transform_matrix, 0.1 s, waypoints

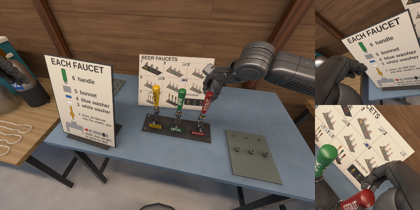R 441 -286 258, -1 0 -100, 100 -4 -1, 30, tips 14 25 124, 24 69 125, 6 69 125, -9 41 57, -22 41 51. L 341 270 423, 0 0 -100, -100 0 0, 96, tips 15 12 123, 21 -106 124, 4 -106 125, -13 -107 122, -28 -104 102. Base. Head -9 45. Camera 71 -13 618, 69 -11 -71, -16 -99 0
right matrix: 0.037 0.999 -0.012 0.441 0.999 -0.037 -0.003 -0.286 -0.003 -0.012 -1.000 0.258; gripper: 0.030; thumb: 0.014 0.025 0.124; index: 0.024 0.069 0.125; middle: 0.006 0.069 0.125; ring: -0.009 0.041 0.057; little: -0.022 0.041 0.051
left matrix: 0.001 -1.000 0.000 0.341 -1.000 -0.001 -0.004 0.270 0.004 0.000 -1.000 0.423; gripper: 0.096; thumb: 0.015 0.012 0.123; index: 0.021 -0.106 0.124; middle: 0.004 -0.106 0.125; ring: -0.013 -0.107 0.122; little: -0.028 -0.104 0.102
base: 0.000 0.000 0.000
head: -0.163 0.794

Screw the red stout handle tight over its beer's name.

right matrix: -0.676 0.736 -0.004 0.441 0.736 0.676 -0.004 -0.286 0.000 -0.005 -1.000 0.259; gripper: 0.031; thumb: 0.014 0.023 0.124; index: 0.024 0.070 0.125; middle: 0.006 0.069 0.124; ring: -0.010 0.040 0.060; little: -0.022 0.040 0.053
left matrix: 0.001 -1.000 -0.001 0.341 -1.000 -0.001 -0.001 0.268 0.001 0.001 -1.000 0.423
base: 0.000 0.000 -0.001
head: -0.174 0.793
